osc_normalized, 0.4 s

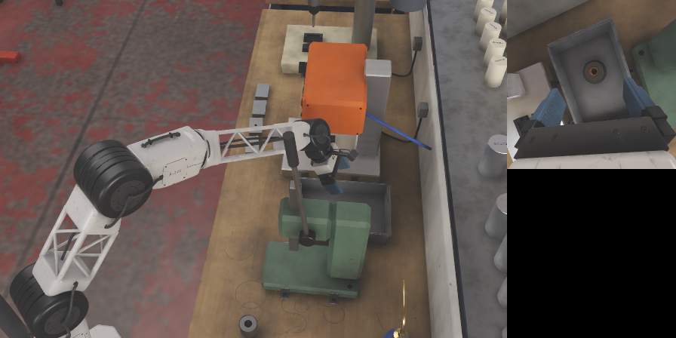R 932 -54 193, 30 -43 -85, -82 -57 0, 94. Camera 115 -809 1502, 37 55 -75, 80 -60 -5

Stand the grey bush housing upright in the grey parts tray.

done
